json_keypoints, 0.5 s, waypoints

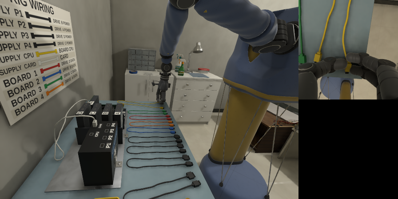R -97 -730 812, 1 -5 -100, -100 -5 0, 0, tips 0 -13 157, 15 4 159, -15 14 159. Base. Camera 788 -901 1231, -91 9 -41, 7 100 7
{"arm": {"points": [-98.0, -723.7, 932.3, -87.2, -729.3, 812.5, -107.1, -730.3, 812.4], "thumb": [0.0, -13.3, 156.9], "index": [15.2, 4.4, 159.4], "middle": [-15.2, 13.7, 159.4]}, "base": [0.0, 0.0, 0.000]}

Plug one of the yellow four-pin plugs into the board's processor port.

{"arm": {"points": [-97.6, -729.9, 955.1, -86.7, -735.5, 835.3, -106.7, -736.6, 835.2], "thumb": [0.0, -2.0, 150.8], "index": [15.2, -5.7, 153.6], "middle": [-15.2, 2.8, 154.4]}}
